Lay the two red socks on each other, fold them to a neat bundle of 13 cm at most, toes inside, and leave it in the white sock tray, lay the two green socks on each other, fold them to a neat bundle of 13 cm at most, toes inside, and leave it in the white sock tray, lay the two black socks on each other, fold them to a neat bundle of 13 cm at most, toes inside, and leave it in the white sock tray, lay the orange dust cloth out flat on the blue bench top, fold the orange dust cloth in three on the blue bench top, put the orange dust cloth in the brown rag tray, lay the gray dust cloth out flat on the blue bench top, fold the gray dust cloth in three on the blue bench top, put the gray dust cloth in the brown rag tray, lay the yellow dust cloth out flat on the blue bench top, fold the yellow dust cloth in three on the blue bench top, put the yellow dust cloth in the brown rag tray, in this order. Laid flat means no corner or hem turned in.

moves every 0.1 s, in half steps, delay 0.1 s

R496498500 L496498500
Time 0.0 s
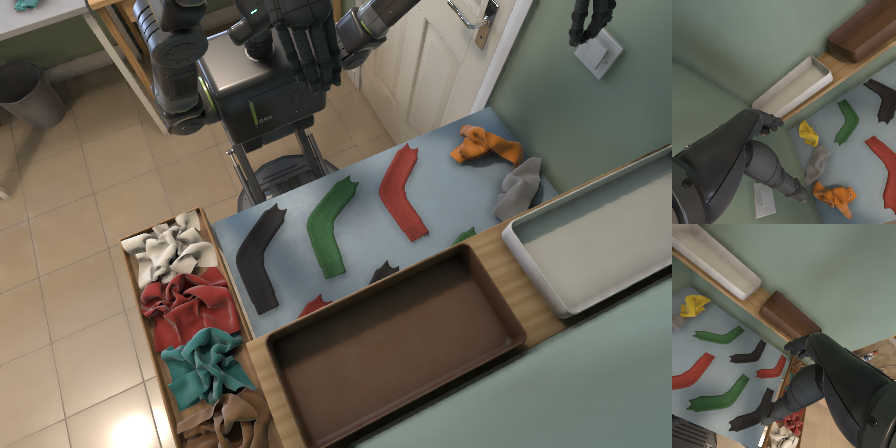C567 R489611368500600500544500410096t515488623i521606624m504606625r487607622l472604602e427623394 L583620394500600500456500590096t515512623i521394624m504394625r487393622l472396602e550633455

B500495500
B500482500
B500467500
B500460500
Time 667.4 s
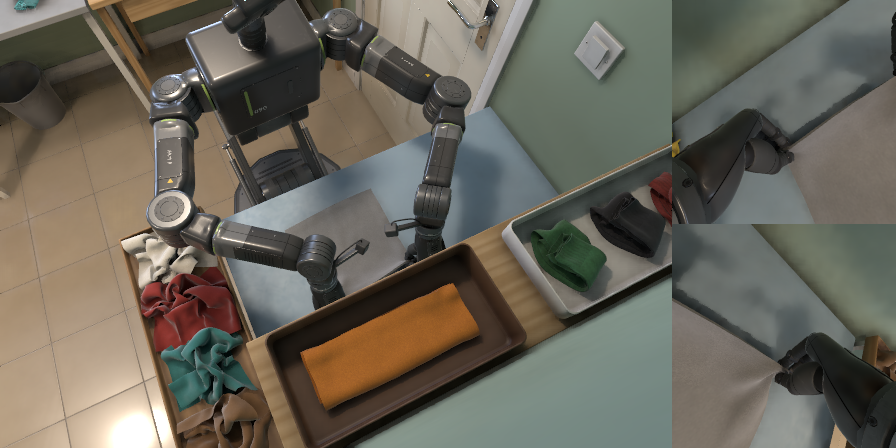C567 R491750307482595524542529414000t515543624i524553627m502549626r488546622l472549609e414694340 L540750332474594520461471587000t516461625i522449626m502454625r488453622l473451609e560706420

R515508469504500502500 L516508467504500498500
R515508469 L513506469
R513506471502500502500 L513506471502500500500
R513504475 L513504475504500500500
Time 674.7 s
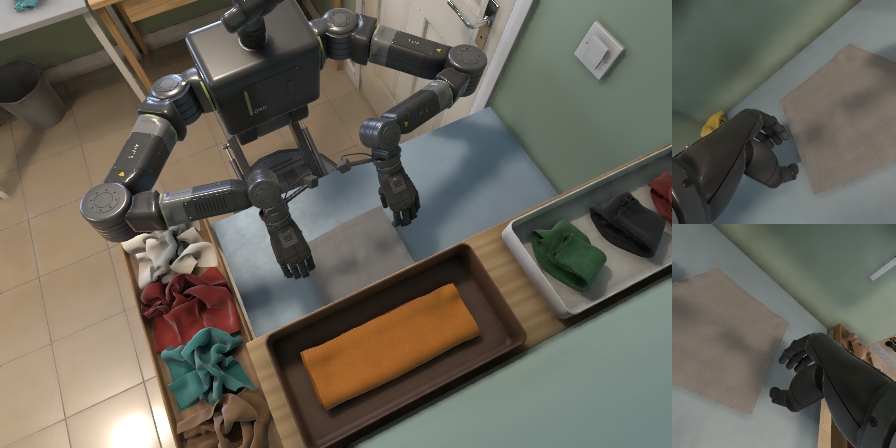C567 R472740335501600498546498411039t515520624i521574625m504574625r488575622l472576609e382687341 L527740364501600498453503588040t515481624i521426625m504426625r487426622l472424610e572700441

R497528548498498500500 L466528537
R496526538498498500500 L473526529
R497524526 L482524520500498500500
R498522516 L489522513
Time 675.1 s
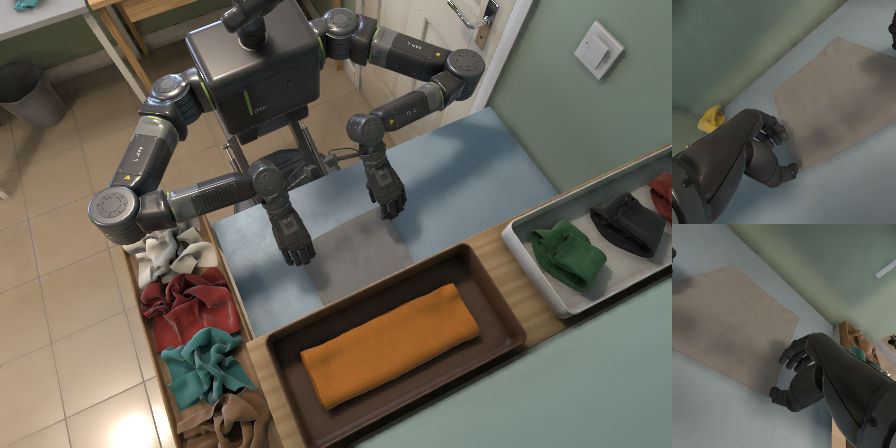C567 R472746344502600496547495412039t515520624i521574625m504574625r488575622l472576609e384690340 L520746371502600496452505588039t515480624i521426625m504426625r487426622l472424610e572704441

R499520508 L495520508
R500520504 L498520504
R500520502 L500518502
R500518502 L500518500
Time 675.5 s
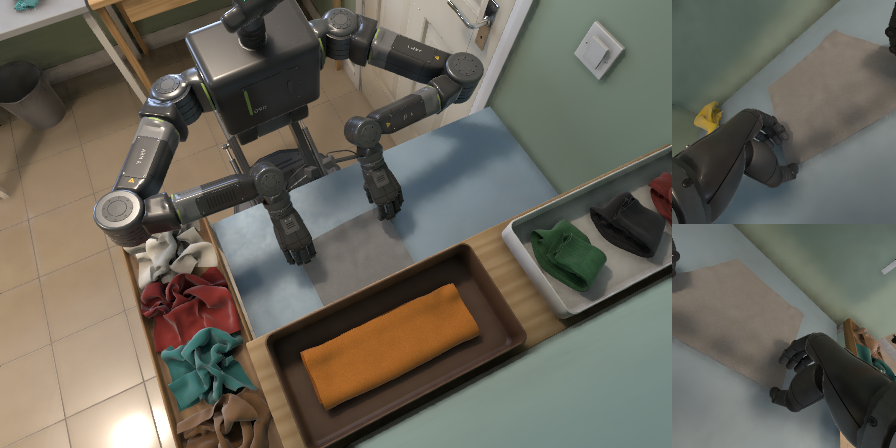C567 R472751345502600496547496412039t515520624i521574625m504574625r488575622l472576609e385693340 L520751371502600496452505588039t515480624i521426625m504426625r487426622l472424610e572707441

R498516500 L500516500
R498514502 L500516502
R498512502 L498512502
R500510502 L498510502
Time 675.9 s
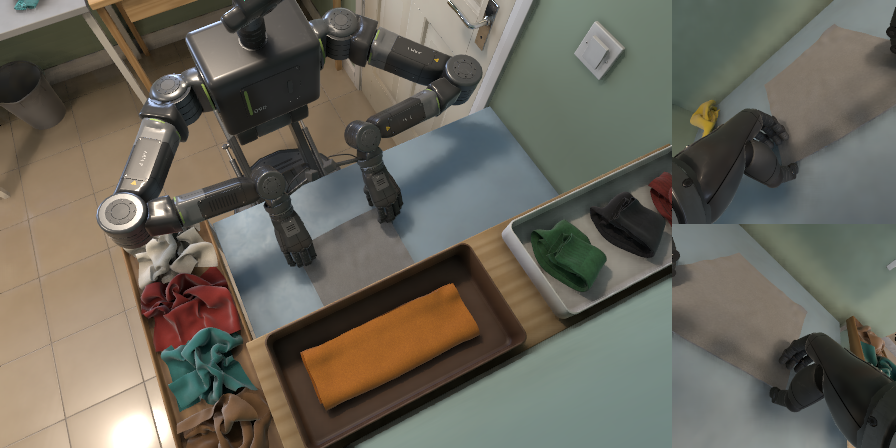C567 R471754345502600496547496412039t515520624i521574625m504574625r488575622l472576609e385694340 L520754371502600496452504588039t515480624i521426625m504426625r487426622l472424610e572709441

R500508502 L498508502
R500506500
L500502502
Lm500501500
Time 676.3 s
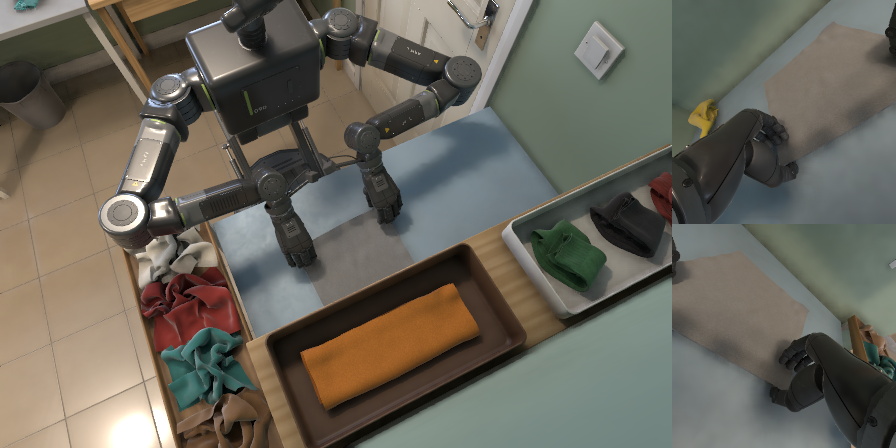C567 R472755344502600496547495412038t515520624i521574625m504573625r488575622l472576609e386695340 L520755371502600496452505588039t515480624i521426625m504425625r487426622l472424610e572709441

Rm501501500
Li500501500
Rm501502501
Li500501501
Rt500499500i500499500
Rt500504500i500495500m500496500r500495500l501494500 L500500500t500495500i500505500m500505500r500505500l500503500
R500500498 L500500498i500507499
Ri500495500m499495500r500495500 L500500498i500507499m500505500r500505500l500503500e500492498
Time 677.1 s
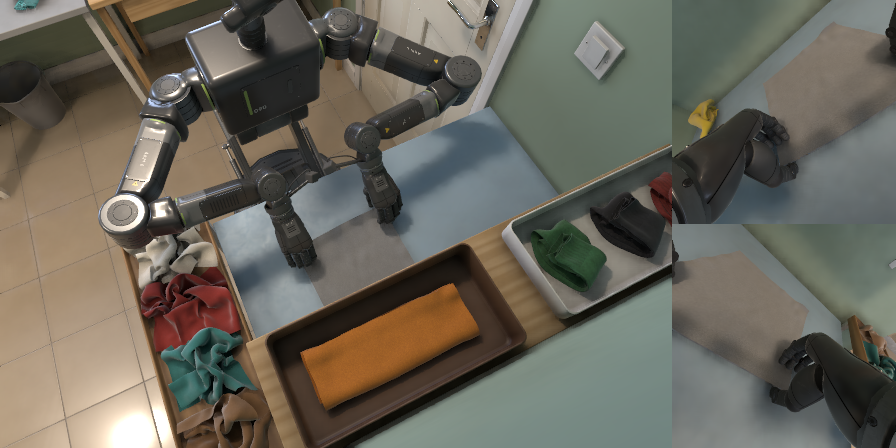C567 R472755344502600496547495412038t515520624i521573625m505573625r488574622l472575609e386695340 L520755371502600496452505588037t515479624i521427626m504427625r487427622l472424610e572709441

R500500498t500504500i500495500m499496500r500495500l500495500 L500500498t500496500i500506500m500505500r500506500l500504500
R500500498i500495500m500496500r500495500l500495500 L500500498t500496500m500504500l500504500
R502500496t500504500i500495500m500496500r500495500l500495500 L502500498i500504500m500504500r500506500l500504500
R502500496t500504500i500495500m500496500r500495500l500495500 L502500496t500496500i500506500m500504500r500506500l500505500
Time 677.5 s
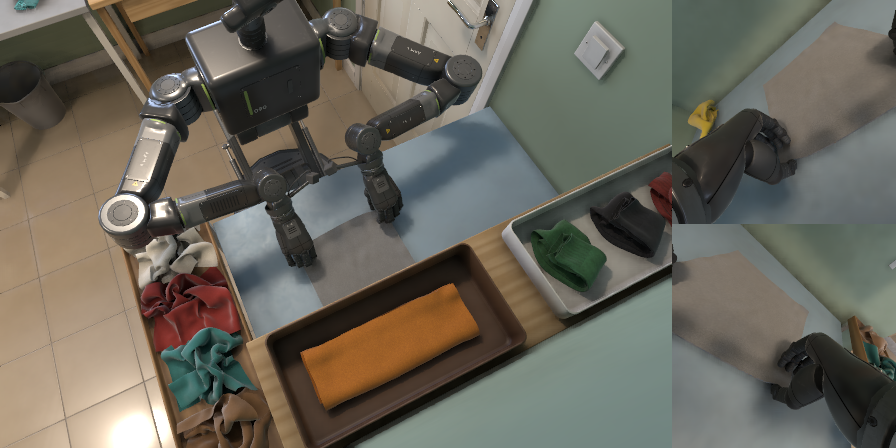C567 R472755344502600496547495412027t515525624i521567626m504567625r488567622l473568609e386695340 L520755370502600496452505588025t515474624i521434626m504433625r487434622l472429610e572708441

R502500496t499504500i500494500m500496501r500495500l500495500 L502500496t500496500i500506500m500504500r500506500l500505500
R500500496t499504500i500494500m500496501r500495500l500495500 L502500496t500496500i500506500m500504501r500506500l500506500
R500500496t499504500i500494500m500496501r500495500l500495500 Lt499496500i500507500m500504501r500506500l500506500
R500500496t500505500i500494500m500495500r500495500l500495500 L500500498t499495500i500507499m500504500r500506500l500506500
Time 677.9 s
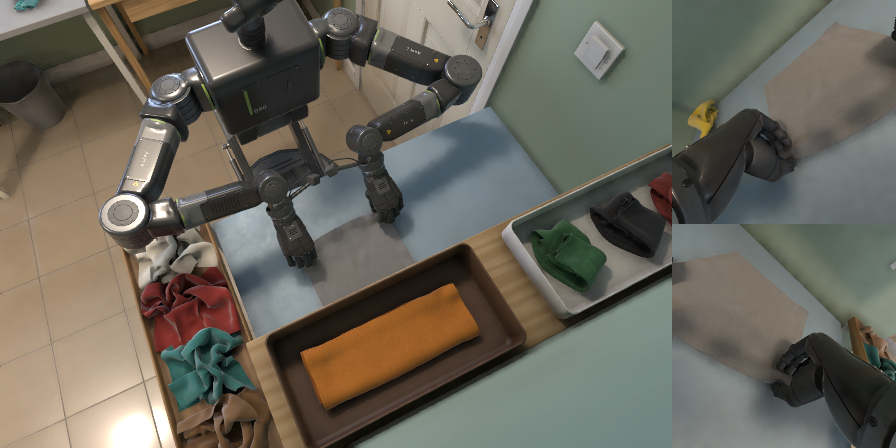C567 R473755342502600496547495412017t515529624i521561626m504562625r488560622l473561609e386695340 L521755369502600496452505588015t516469624i521440626m504439625r487442622l472436610e572708441

R500500496t500505500i500493500m500495500r500495500l500495500 L500500496t499495500i500507499m500505500r500506500l500506500
R500500496502500500500t500505500i500493500m500495500r500495500l500495500 L502500496502500500500t500495500i500507499m500505500r500506500l500506499
R500500498t500506500i500492499m500495500r500495500l500495500 L502500496t500494500m500505500r500506500l500506499
R500502498t500507500i500491498m500495500r500495500l500495500 Lt500494499i500506499m500505500l500506500
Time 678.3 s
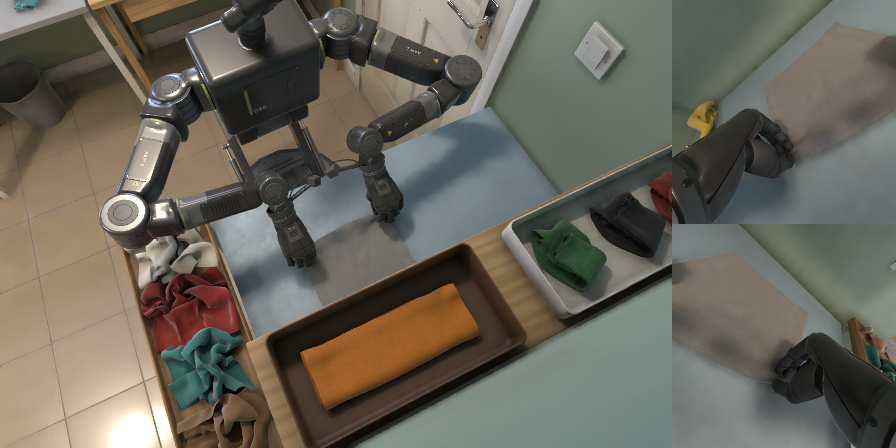C567 R473755341502600496547496412007t515533625i521554627m504556626r488554622l472555609e386695340 L521755368502600496452504588004t515465625i521447626m504444625r487449622l472444609e571708440

Rt500508499m500494500r500495500l500495500 Lt500492499i500506499m500505500
Rt500504499i499496499m500494500r500495500 Lt500496499m500505500l500505500
Rm500493499 L500502500i500502500m500506500
Rt500513497i499493498m500497498 Lt500489497i499505498m500502499
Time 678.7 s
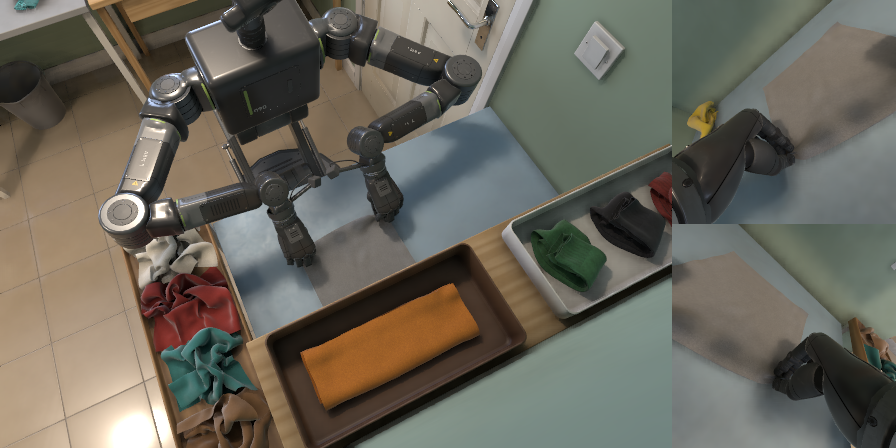C567 R474755341502600497548496412004t515533626i522552626m504553627r488549622l472550609e386695340 L522755368502600496452504588001t515465626i522450626m504448626r487453622l472449609e571708440

Rt502525491i499488495m501495496 Lt502477492i498511496m500504497
Rt504535486i498483493m501493495 Lt503467486i498517493m501506495
Rt504536484i497481491m501491495 Lt504465484i498519492m501508496
Lm501508496
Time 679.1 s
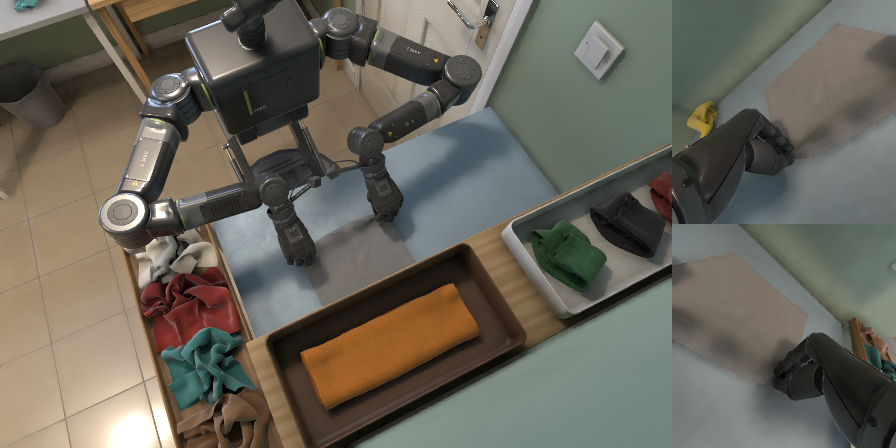C567 R473755341502600497548496412001t516535625i523551626m504552626r488547622l472549609e386695340 L521755368502600496452504588000t515461625i520452625m504448625r487453622l472451609e571708440

hold
hold
R498500500502500502500 L502500500
R498498500 L502496500502500502500
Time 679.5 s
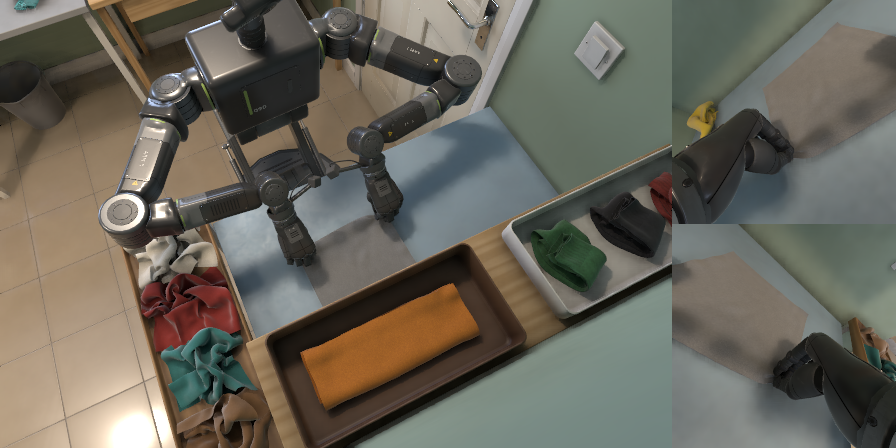C567 R474755341502600497548496412001t516536625i523552626m504552626r488547622l472549609e386695340 L521755368502600496452504588000t515459624i520453625m504448626r487453622l472451609e571708440

R500494500502500502500 L502492500
R500488500 L500488500502500502500
R498484500502500502500 L500484500502500500500
R498484500 L500484500502500500500t506474487
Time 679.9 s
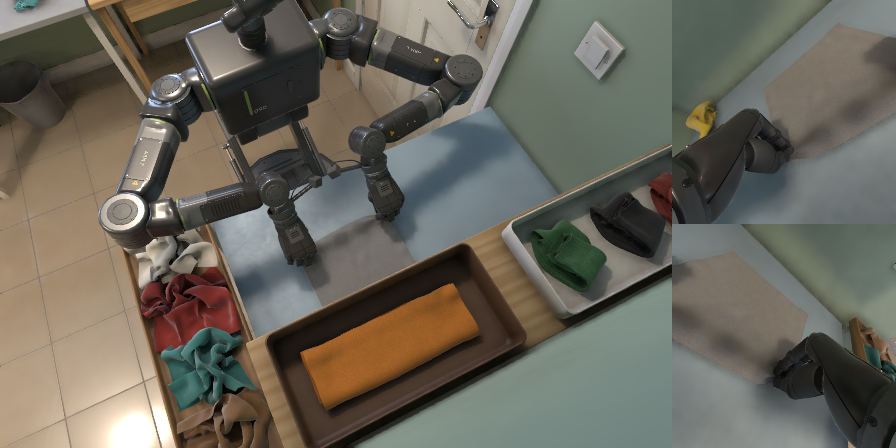C567 R474753341501600498548498412000t516537625i523552626m504552626r488547622l472549609e386694340 L522753368501600498452502588000t512456623i521452625m504451624r487453622l472451609e572707440

R500486500502500500500 L500484500502500500500
R500486500502500500500i497485493 L500486500
R500488500502500500500 L500488500502500500500
R500492500 Lt506475488i499514493r500499500l500499500
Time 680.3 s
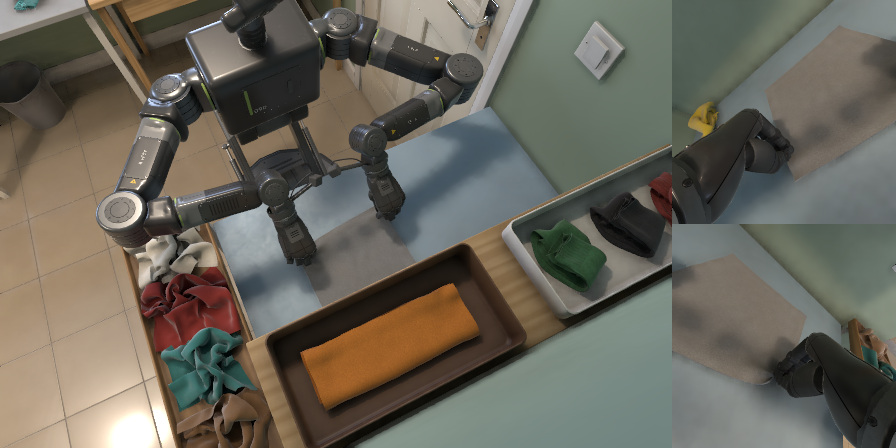C567 R474751341500600499548499412000t514543623i522549625m503552626r488547622l472549609e386693340 L522751367501600499452501588000t513456623i521452625m504451625r487453622l472451609e571706440

Ri498483492 L498494502i499513494r500497500l500496500
Li499514493
R498498502 Lt505478489i501514494m500506497
Lt504489495i502508497m500502499
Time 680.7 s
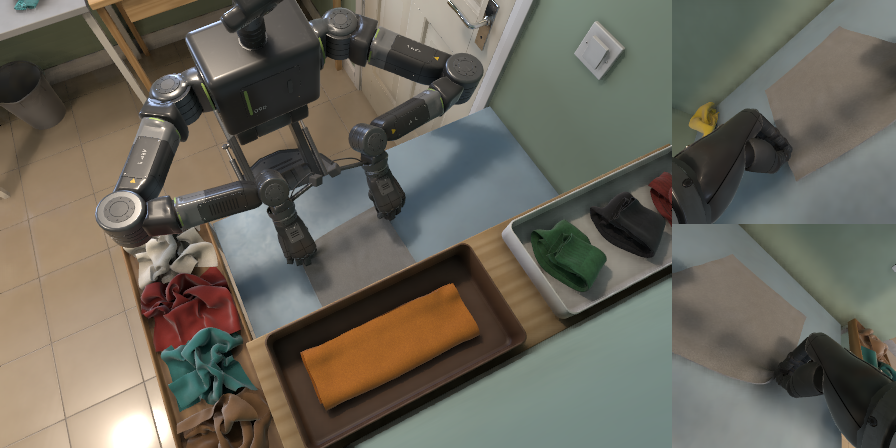C567 R474750341500600500548500412000t514543623i521549625m503552626r488547622l472549609e386692340 L522750367501600500452500588000t513455623i521450625m504450625r487450622l473447609e571705439

Lt502497498i500503499m499500500
Lt502500499i501500500m500498501r500497500l499498501
L498500504498504500500t501511501i501489502m500491501r500489500l498489501
L495500508498506500500t500525501i502480501m499478501r500478501l499480501
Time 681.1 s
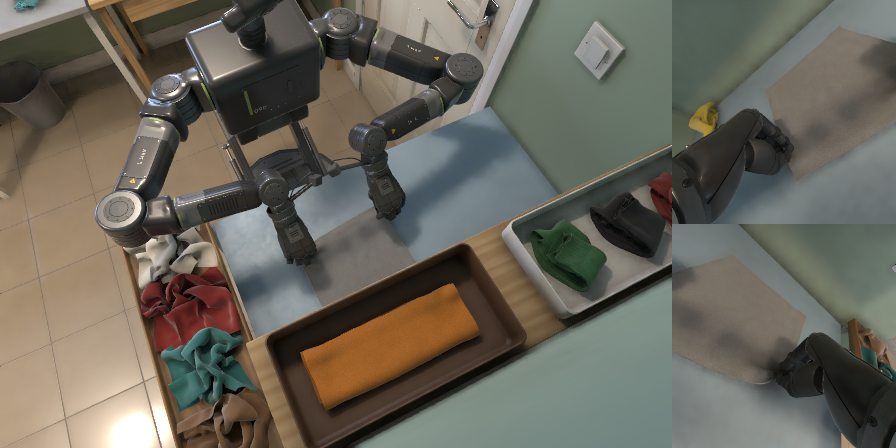C567 R474750341500600500548500412000t514543623i521549625m503552626r488547622l472549609e386692340 L522750367501600500452501588000t514457623i522448626m503449625r487448622l472446610e571705439

L493498511496508500500t500527501i501473501m500479500r500476500l500481500
L491498511496508498500t500519500i500483499m501487499r501484499l501487500
L489498511496508498500t501508500i499491499m501491500l501491499
L491500509496506498500m501495500
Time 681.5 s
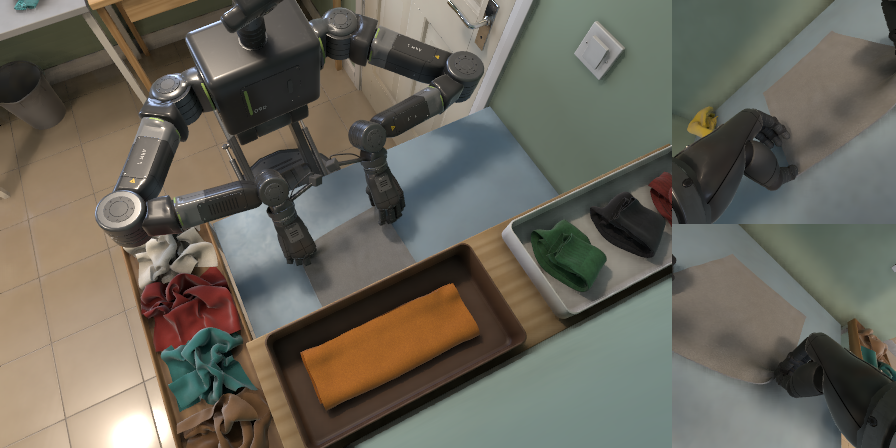C567 R474750341500600500548500412000t514543623i521549625m503552626r488547622l472549609e386692340 L521750369502600497457503590042t514483624i522423627m504428625r488424622l472425610e572706441

L491500509496506500500i499499499m500496500r500499500
L493500509498506500500
L493500509498506500500t501499500i499501499
L495500508498506498500
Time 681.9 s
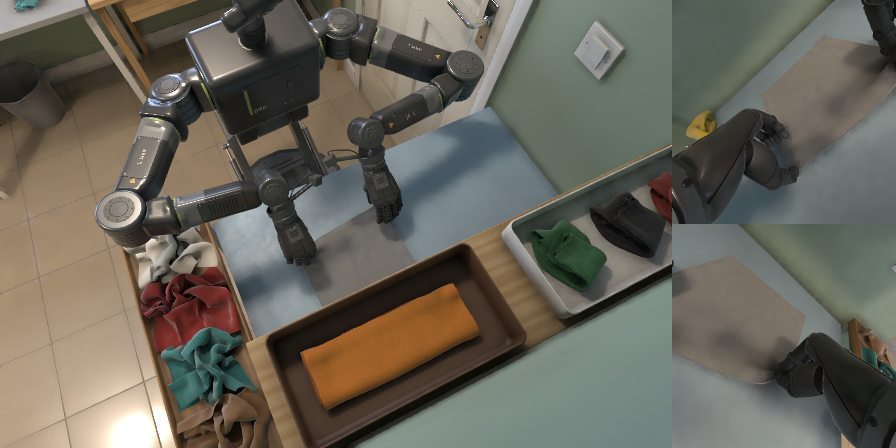C567 R474750341500600500548500412000t514543623i521549625m503552626r488547622l472549609e386692340 L519751371502600495461505592046t515484624i521423625m504423625r488423621l472421609e573706443

L495500506498504498500
L496500504498504500500
L496500504498502500500
L498500504
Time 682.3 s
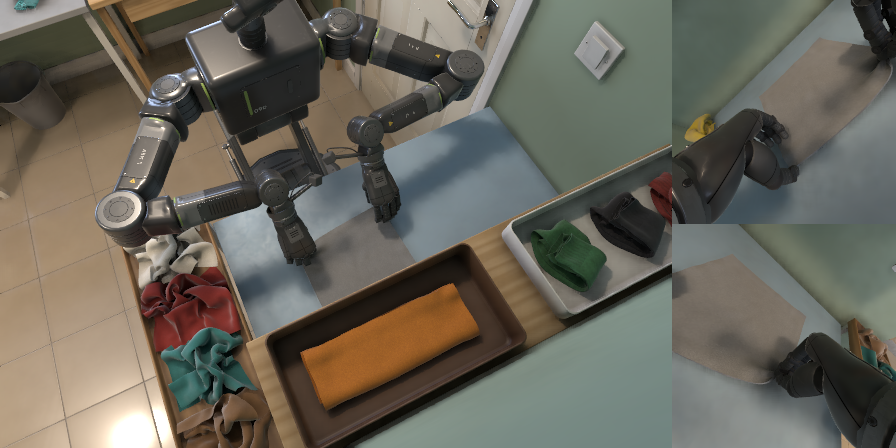C567 R474750341500600500548500412000t514543623i521549625m503552626r488547622l472549609e386692340 L518751371503600494464507593045t515483624i521423625m504423625r488423621l472421609e573707444

L498500504
L498502502
L498506502
L500508500
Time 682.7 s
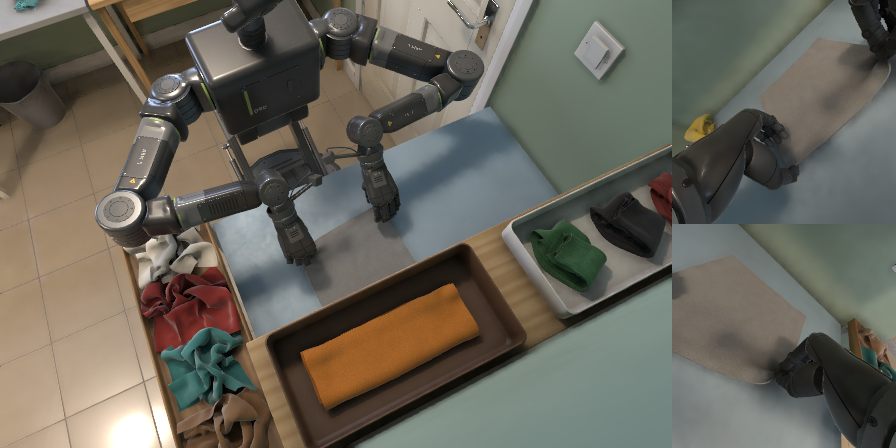C567 R474750341500600500548500412000t514543623i521549625m503552626r488547622l472549609e386692340 L518752371503600494464507593045t515483624i521423625m504423625r488423621l472421609e573707444

L500510502
L500512502
L498512502
L498510502
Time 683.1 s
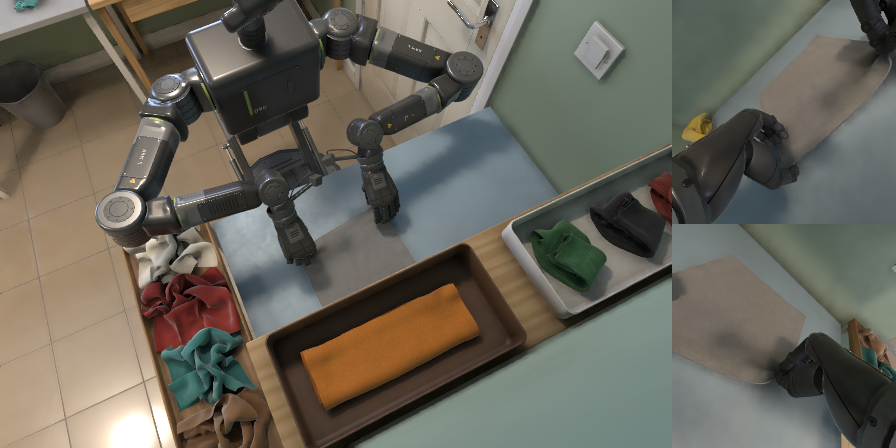C567 R474750341500600500548500412000t514543623i521549625m503552626r488547622l472549609e386692340 L518755372503600494464507593045t515483624i521423625m504423625r488423621l472421609e573709444

L498506500
Le502496502
L500502502
L500502502t500499501
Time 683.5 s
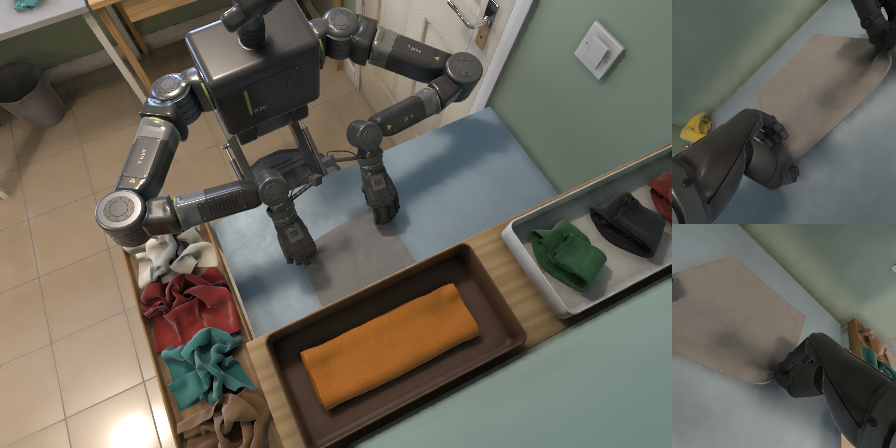C567 R474750341500600500548500412000t514543623i521549625m503552626r488547622l472549609e386692340 L518755371503600494464507593045t515484624i521423625m504423625r488423621l472421609e573709444

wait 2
L500502500t500495500i500504500m500505500r500505500l500504500
L500502496
L502502496t500494500i500504500m500505500r500505500l500504500
L503502494498500500500i500504501m500505500r500505500l500504500
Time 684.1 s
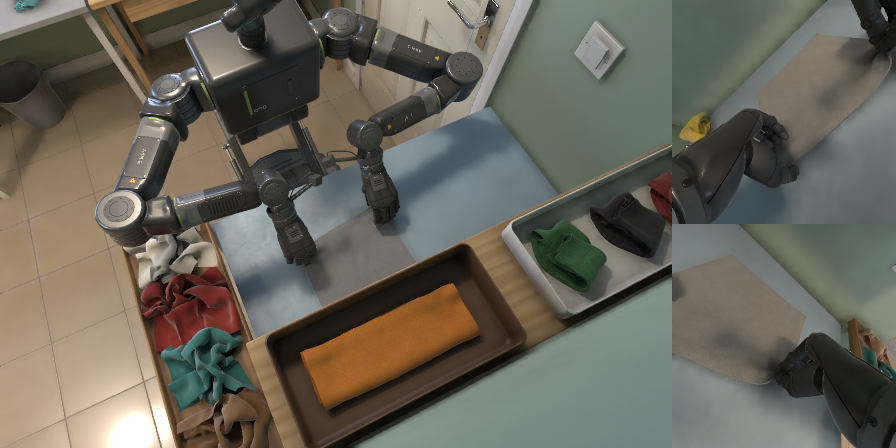C567 R474750341500600500548500412000t514543623i521549625m503552626r488547622l472549609e386692340 L518755371502600494464506593041t515483625i521426625m504426625r488426621l472424609e573709444

L503502494t500494500i500504501m500505500r500505500l500505500
L503502494t500494500i500505500m500505500r500505500l500505500
L502502496498500498500t500493500i500507500m500506500r500505500l500505500
L502502496t500493500i500507500m500506500r500505500l500505500
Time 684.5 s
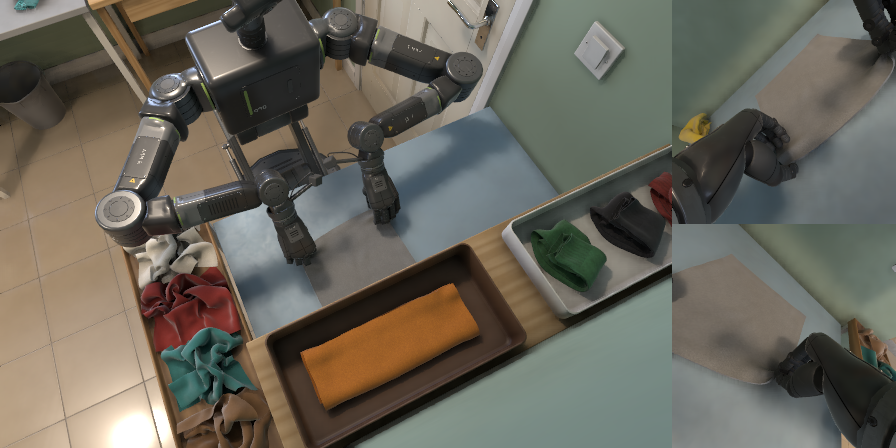C567 R474750341500600500548500412000t514543623i521549625m503552626r488547622l472549609e386692340 L519755370502600494464507593033t515479625i521431626m504432626r488432621l472429609e573709444

L502502496t500493500i500506500m500506500r500505500l500505500
L502502496498500500500t500492499i500507499m500506499r500505500l500506500
L502502496496500500500t500492499i500507499m500506499r500505500l500506500
L502502496t500492499i500506500m500506500r500505500l500506500
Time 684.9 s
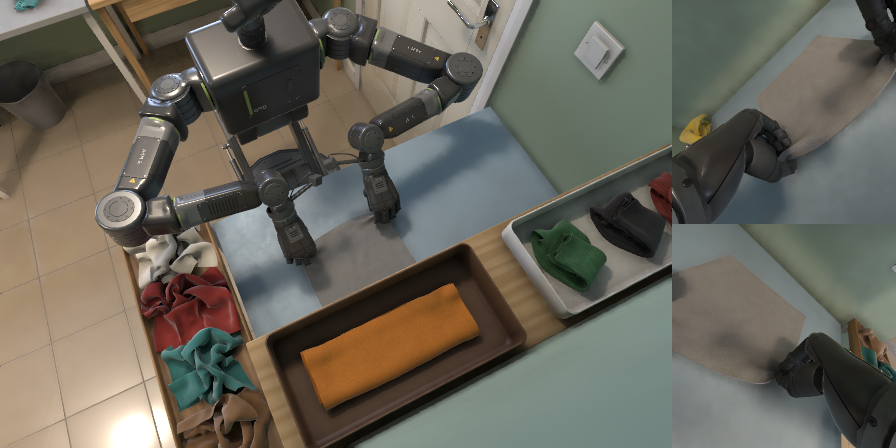C567 R474750341500600500548500412000t514543623i521549625m503552626r488547622l472549609e386692340 L519755369503600493464508593017t515472625i521440625m504439625r488439622l472436609e573709444

L500502496i500505500r500505500l500506500
L500502496498500498500t500494500i500506500m500505500r500505500l500506500
L500500496496500498500t500495500i500506500m500506500r500505500l500506500
Lt500494500i500507499m500506500r500505500l500506500
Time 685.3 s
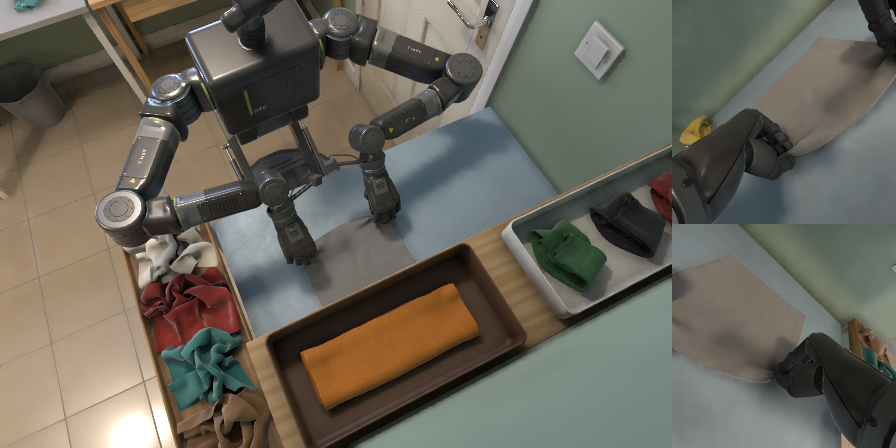C567 R474750341500600500548500412000t514543623i521549625m503552626r488547622l472549609e386692340 L520755368504600491464510593007t515468625i521445626m504445626r488445622l472444610e572709443

L502502498t500497499i500508498m500506499r500505500l500506500
Lt500494498i500505498r500505500l500505500
Lt501482495i499510497m501504498r500504500
Lt502471489i498514494m501506496
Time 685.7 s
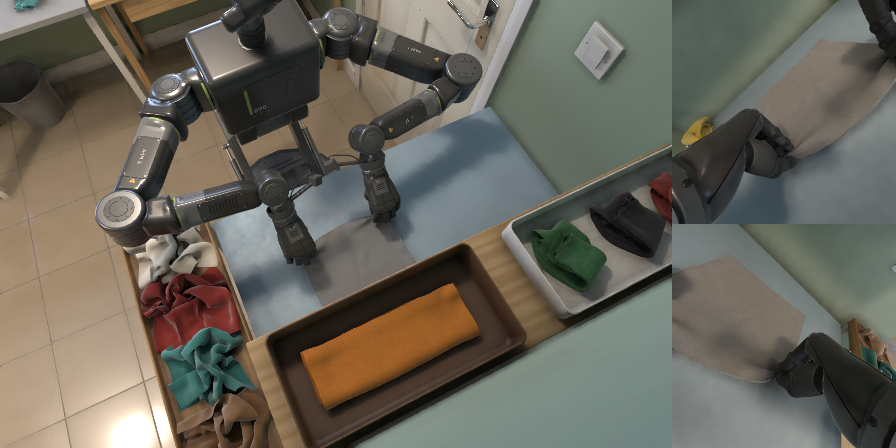C567 R474750341500600500548500412000t514543623i521549625m503552626r488547622l472549609e386692340 L520755367504599490464511593005t516469626i521449626m503449626r488450622l472450610e572709443

Lt503463484i498518492m501508495
hold
Lt503467485
hold
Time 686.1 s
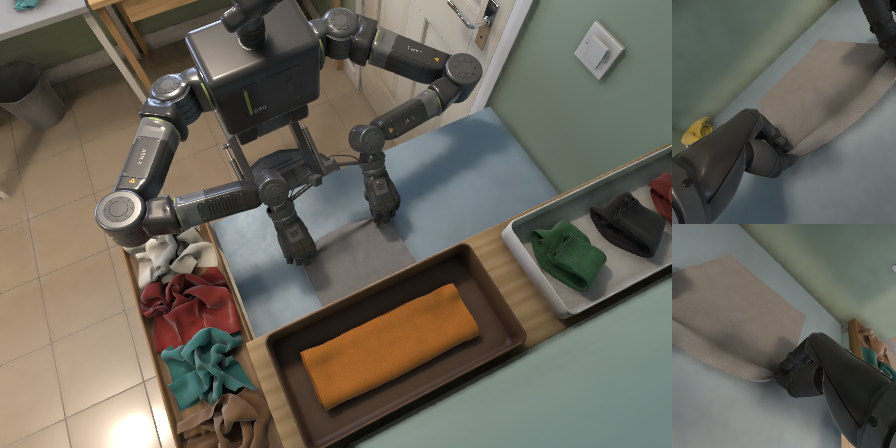C567 R474750341500600500548500412000t514543623i521549625m503552626r488547622l472549609e386692340 L520755367504599490464511593001t516465625i521448626m504449625r488453622l472451610e572710443

hold
R500496502 L500498502
R500494500 L500494502502498500500
R500490500502500502500 L500486502e499486494
R500488498504498502500 L500480500504496502500
R500484498504498502500 L502476498506496503500
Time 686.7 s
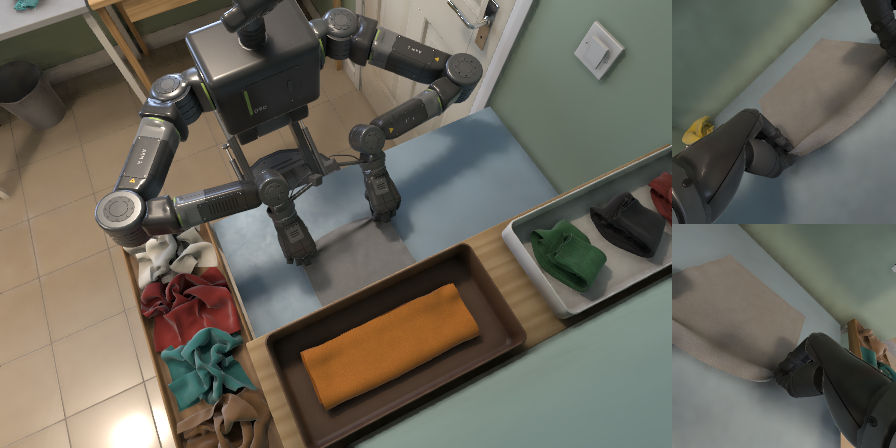C567 R474749340499600501548501412000t514543623i521549625m503552626r488547622l472549609e386691340 L520753367504599491463510593001t516465625i521448626m503449625r488453622l472451610e572707443

R500482496504500502500 L505476494508496503500
R501480494506500503500 L505476492512496503500
R503476490510500503500 L505476490515496506500
R505474487512500505500 L507474487517494508500m501508496
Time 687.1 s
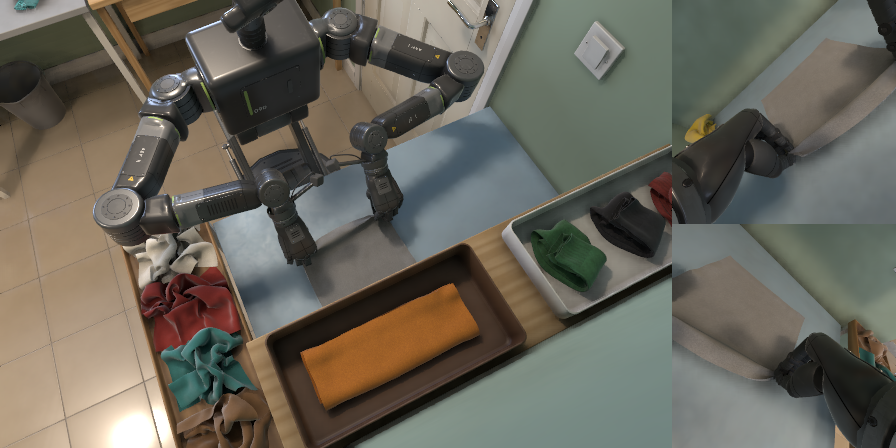C567 R474747340498600503548504413000t514543623i521549625m503552626r488547622l472549609e386690340 L521750366502600496461504592001t516466625i521448626m503449625r488453622l472451610e572705441

R508472485513500507500 L508476483519494508500
R508476481513500507500 L510480481519496508500
R508480479513500507500 L510484481517498508500t503466485
R511482475513500507500 L512486481517496508500m501508496
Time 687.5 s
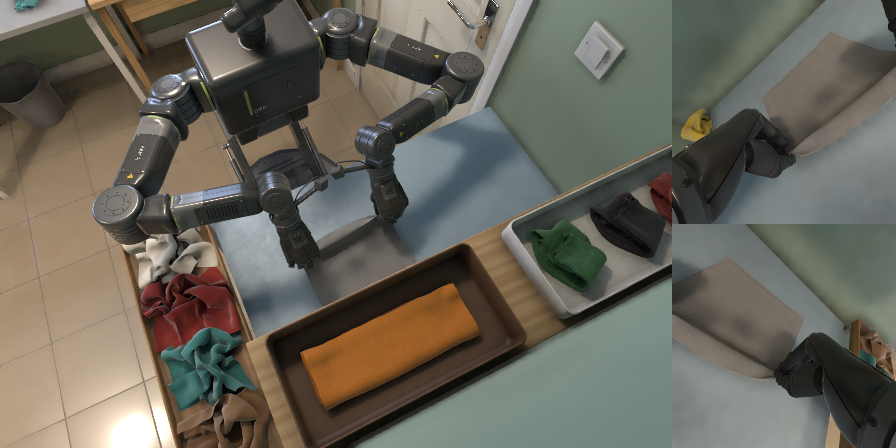C567 R476742336493599513548515414000t514543623i521549625m503552626r488547622l472549609e388687340 L522745363495599511458489590001t516466625i521449626m504450625r488453622l472451610e570701436

R513484473513500507500 L512486479515496508500
R513488471513500507500 L513490477515496508500
R513492471513500507500 L512494479515496508500m501509496
R513496471513500507500 L510496479515496508500
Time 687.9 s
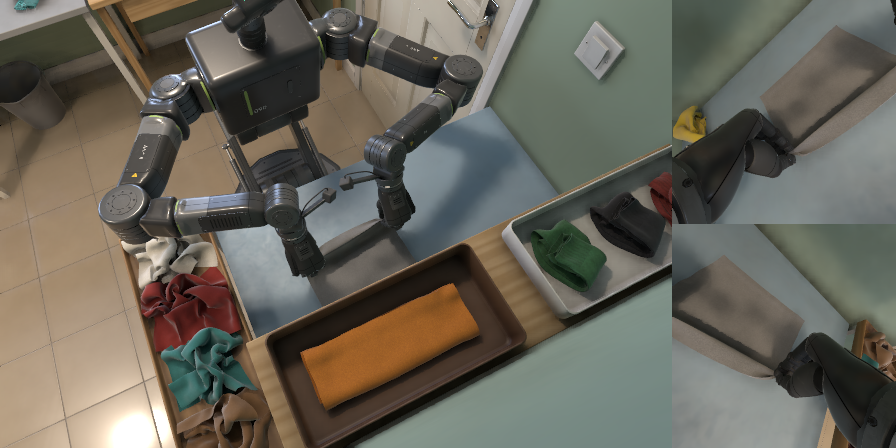C567 R478739331488597522547525415000t514543623i521549625m503552626r488547622l472549609e392686340 L525743359490597520457478587001t516466625i521449626m503450625r488453622l472451610e568700433

R513500473511500507500 L510498481513496507500e486492476
R515506473511500507500e534500500 L510502481513498507500t503465485
R515510473511500507500 L512506481513498507500i498519491
R515510473512500505500 L510508481513496505500
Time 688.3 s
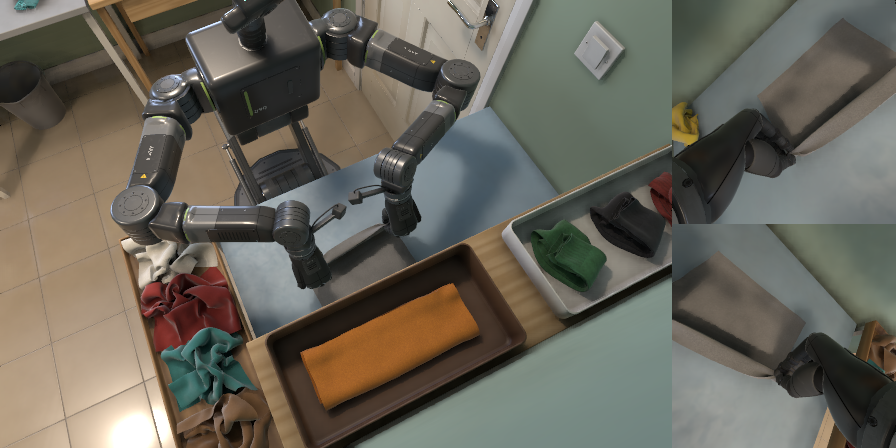C567 R480739326483594530545535418000t514543623i521549625m503552626r488547622l472549609e398687339 L527743355484594529456467583001t516466625i521449626m503451625r488453622l472451610e566699428

R513514473512500505500 L510510483512496505500
R513514475510500505500 L508510485512498505500
R512516479509500507500 L510510485511500507500
R510516481509500507500 L507510487511500507500
